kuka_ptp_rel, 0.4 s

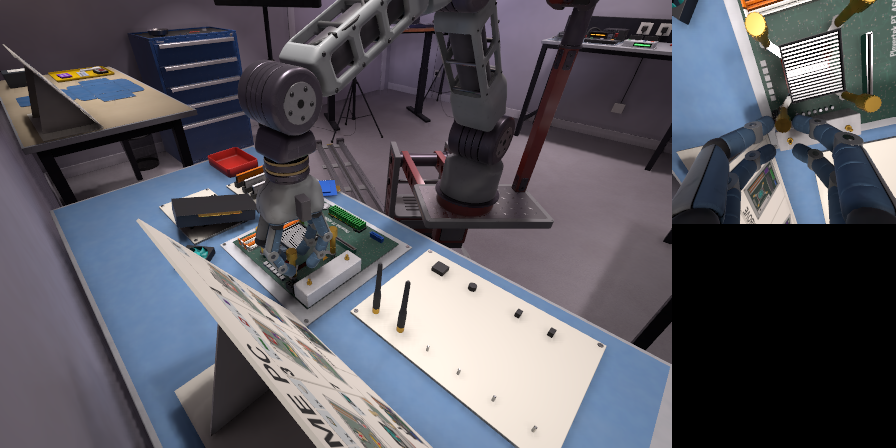R joints 45 32 83 0 65 -167, 754 -437 79, 1 0 -100, -52 85 0, 19, tips 18 -18 147, 18 17 147, -18 17 147, -18 -17 146. Torso joints 260. Base. Camera 1159 -365 439, -81 -1 -59, -1 100 -1

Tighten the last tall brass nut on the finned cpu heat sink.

PTP_REL {A1 0.02, A2 -0.05, A3 0.06, A4 0.07, A5 0.08, A6 -1.28}
GRIP(14.2)
SET_thumb({thumb_x 0.0, thumb_y 3.1, thumb_z 0.0})
SET_index({index_x 0.0, index_y -3.6, index_z 0.0})
SET_middle({middle_x 0.0, middle_y -3.5, middle_z 0.1})
SET_ring({ring_x 0.0, ring_y 2.6, ring_z 1.0})
